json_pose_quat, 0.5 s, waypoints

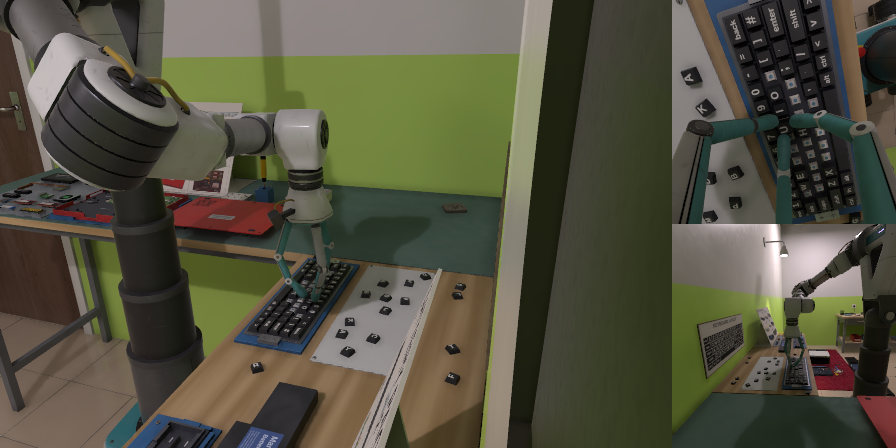R 374 -58 26, 0 0 -100, -63 78 0, 15, tips 0 -14 200, 12 7 199, -13 7 199. Base. Camera 628 -825 474, -24 90 -37, 97 25 -3
{"arm": {"position": [0.374, -0.058, 0.026], "rotation": [0.000, -0.333, 0.943, 0.001], "gripper": 0.015, "thumb": [0.000, -0.014, 0.200], "index": [0.012, 0.007, 0.199], "middle": [-0.013, 0.007, 0.199]}, "base": [0.000, 0.000, 0.000]}

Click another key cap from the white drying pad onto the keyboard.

{"arm": {"gripper": 0.025, "thumb": [0.000, -0.019, 0.199], "index": [0.016, 0.010, 0.199], "middle": [-0.016, 0.009, 0.199]}}
